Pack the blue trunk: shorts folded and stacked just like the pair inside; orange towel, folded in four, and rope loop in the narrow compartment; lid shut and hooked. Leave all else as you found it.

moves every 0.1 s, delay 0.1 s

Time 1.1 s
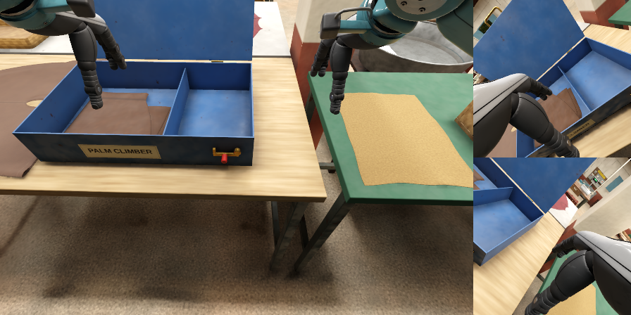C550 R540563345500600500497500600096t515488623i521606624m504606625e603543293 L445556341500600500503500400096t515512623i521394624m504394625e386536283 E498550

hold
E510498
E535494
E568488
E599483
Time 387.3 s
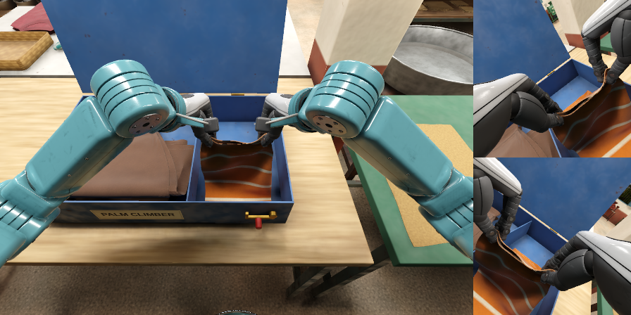C552 R514591335478598503492495600000t515537625i522549625m505549626e586584287 L485591335521598502489505401000t515463625i522452625m504454625e414585288 E500552

R501510513496499499500 L500509513496500500500
R501510512496499499500 L500510513496500501500
R500510512496499499500 L500510513496501501500
R500510512495500499500 L500511512495501501500
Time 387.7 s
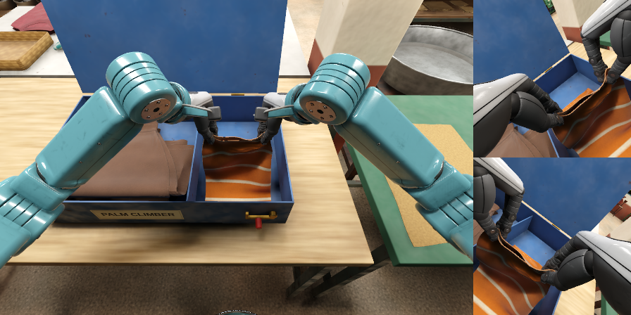C552 R514595340479598497491501600000t515537625i522549625m505549626e584583287 L486596340520598496488498401000t515463625i522452625m504454625e415585289 E500552

R500511512495499499500 L500511512495501501500
R500511512496499499500 L500511512496501502500
R501512512496499498500 L500511511496501502500
R500512511495499498500 L500512511495501501500
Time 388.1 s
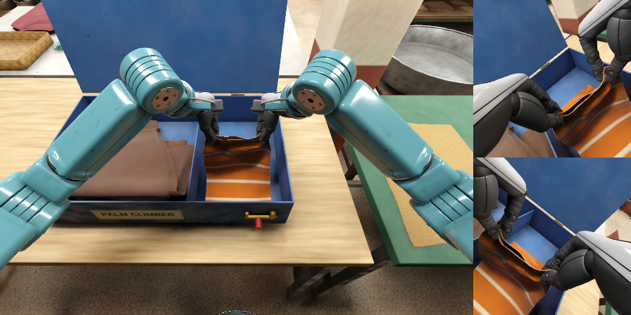C552 R514600344481598490490508599000t515537625i522549625m505549625e582583289 L486600345518598489486491401000t515463625i522452625m504454625e418584291 E500552

R500512511495499499500 L500513511495500501500
R500513511496500499500 L500513511496500501500
R500513510496500499500 L500512511496501501500
R500513510495499499500 L500512510495501502500
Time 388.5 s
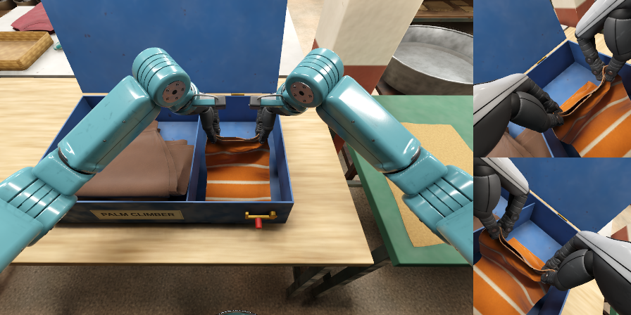C552 R514606349483597483489516598000t515537625i522549625m505549625e579582291 L486606349517597482486484402000t515463625i522452625m504454625e420583292 E500552

R500513510495499499500 L500513510495501502500
R501513510496499499500 L500514509496501501500
R500513509496499499500 L500513509496501501500
R500513509496499499500 L499513509496500501500
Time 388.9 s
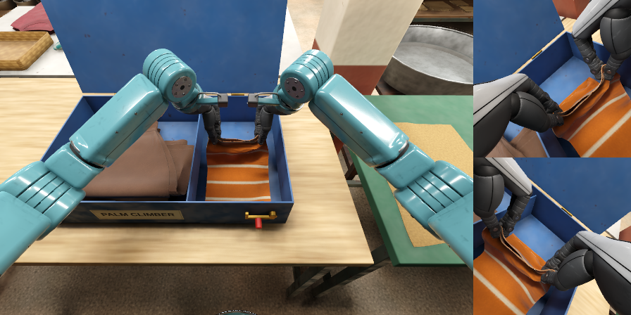C552 R515611353484596476488522597000t515537625i522549625m505548625e576581292 L486611353514596475484477404000t515463625i522452625m504454625e424582294 E500552

R500514508496499498500 L500513509496500501500
R500514508496500498500 L500514508496501501500
R500514508496500499500 L499514508496501501500
R500514508496499499500 L500514508496500501500
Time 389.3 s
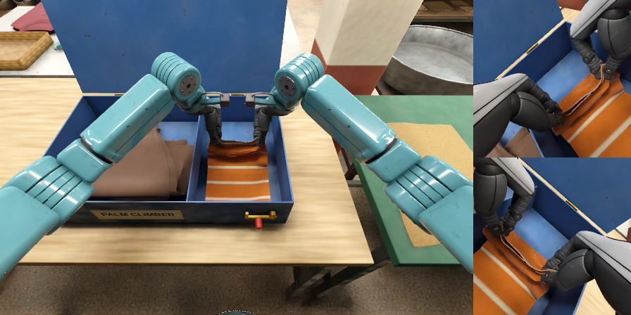C552 R514617356486594470488529595000t515537625i522549625m505548625e572580294 L486617356513594469484471406000t515463625i522452625m504454625e427581295 E500552

R501515507496499499500 L500514508497500501500
R501513507497500499500 L500513506497501501500
R501511505498500499500 L499512505497501501500
R500508504498499499500 L499509504498500501500
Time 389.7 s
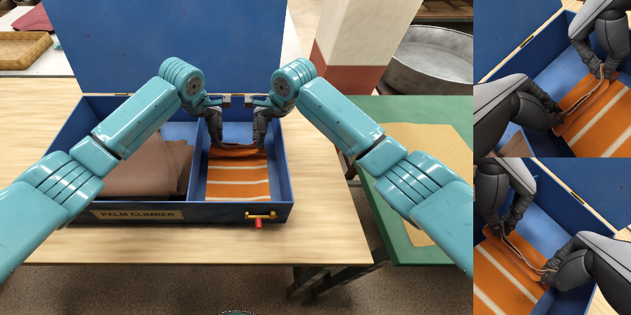C552 R515622359488593464488534593000t515537625i522549625m505548625e568579295 L486622359511593464484466407000t515462625i522452625m504454625e432579297 E500552

R500506503 L500506503499500501500
R501503502499500500500 L499503502
hold
hold
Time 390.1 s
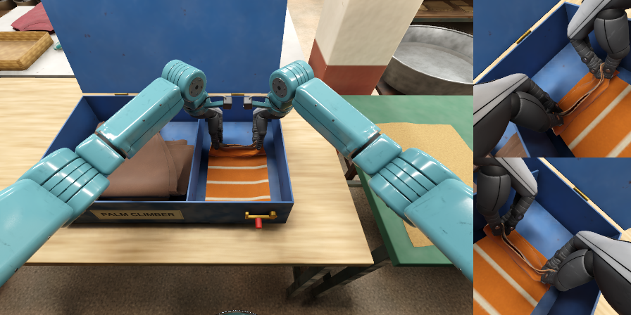C552 R515625360488592462487536592000t515537625i522549625m505548625e566578296 L486625360510592462484464408000t515462625i522452625m504454625e434578297 E500552

hold
R501501501 L499501501
R501502502 L499502502499500500500
R500502504 L500502504
R500503505 L499503505
R501504507499500500500 L499504506
